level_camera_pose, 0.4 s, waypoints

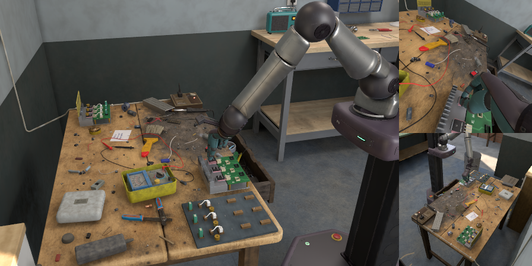R 32 652 1085, -22 97 -5, -12 2 99, 0, tips 14 39 124, 16 57 125, 7 44 66, -10 42 59, -22 40 54. Base. Camera 714, 0 46 89, 100 1 0
R508663521478597495488502599000t500500500i500500500m500500500r500500500l500500500 B500500500

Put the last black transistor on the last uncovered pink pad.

R508664521478597495488502599000t501505499i500496499
